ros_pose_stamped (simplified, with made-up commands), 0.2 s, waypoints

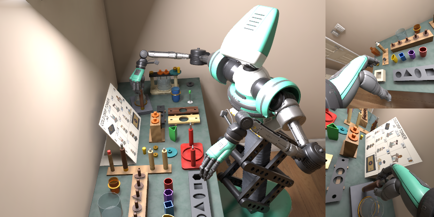R 431 -574 161, -1 0 -100, 81 59 -1, 21, tips 15 28 124, 24 65 125, 6 64 125, -10 41 66, -21 39 59. L 471 371 308, 0 0 -100, -100 0 0, 96, tips 15 12 123, 21 -106 124, 4 -106 125, -12 -107 122, -28 -104 102. Base. Camera 991 1209 1226, -31 -78 -54, -91 41 -8
right_pose: {position: {x: 0.4311, y: -0.5738, z: 0.1611}, orientation: {x: -0.453, y: -0.892, z: 0.002, w: 0.003}}
right_gripper: {position: 0.0214}
right_thumb: {thumb_x: 0.0149, thumb_y: 0.0279, thumb_z: 0.1240}
right_index: {index_x: 0.0239, index_y: 0.0645, index_z: 0.1254}
right_middle: {middle_x: 0.0063, middle_y: 0.0641, middle_z: 0.1254}
right_ring: {ring_x: -0.0097, ring_y: 0.0406, ring_z: 0.0655}
right_little: {little_x: -0.0210, little_y: 0.0388, little_z: 0.0594}
left_pose: {position: {x: 0.4714, y: 0.3706, z: 0.3085}, orientation: {x: 0.707, y: -0.707, z: -0.001, w: 0.001}}
left_gripper: {position: 0.0960}
left_thumb: {thumb_x: 0.0151, thumb_y: 0.0121, thumb_z: 0.1231}
left_index: {index_x: 0.0211, index_y: -0.1057, index_z: 0.1242}
left_middle: {middle_x: 0.0040, middle_y: -0.1062, middle_z: 0.1253}
left_ring: {ring_x: -0.0125, ring_y: -0.1069, ring_z: 0.1215}
left_little: {little_x: -0.0281, little_y: -0.1044, little_z: 0.1022}
base: {forward: 0.0000, left: 0.0000, turn_left: 0.000}

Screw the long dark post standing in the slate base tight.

right_pose: {position: {x: 0.4298, y: -0.5739, z: 0.1617}, orientation: {x: -0.409, y: -0.912, z: 0.002, w: 0.003}}
right_gripper: {position: 0.0184}
right_thumb: {thumb_x: 0.0147, thumb_y: 0.0294, thumb_z: 0.1239}
right_index: {index_x: 0.0239, index_y: 0.0635, index_z: 0.1254}
right_middle: {middle_x: 0.0063, middle_y: 0.0631, middle_z: 0.1254}
right_ring: {ring_x: -0.0097, ring_y: 0.0407, ring_z: 0.0658}
right_little: {little_x: -0.0207, little_y: 0.0388, little_z: 0.0596}
left_pose: {position: {x: 0.4709, y: 0.3709, z: 0.3088}, orientation: {x: 0.707, y: -0.707, z: 0.000, w: 0.000}}
base: {forward: 0.0000, left: -0.0002, turn_left: 0.000}
